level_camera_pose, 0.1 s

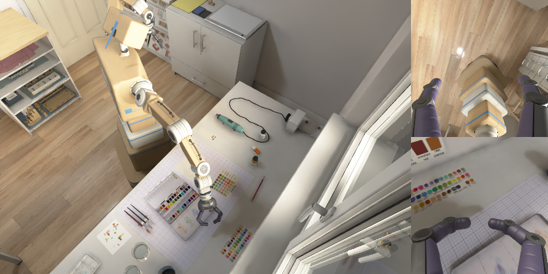R 60 1351 364, 19 71 -68, -96 0 -27, 25, tips 0 -21 130, 0 21 131. L -351 1230 1577, 0 100 0, 97 0 -23, 126, tips 0 75 146, 0 -74 147. Base. Camera 1406, 2 84 55, 100 -2 0
R515838341519571432404500473025t500500500i500500500 L412808644500600500597500477126t500500500i500500500 B500500500

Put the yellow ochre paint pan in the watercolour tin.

Ri500499500 B543507521
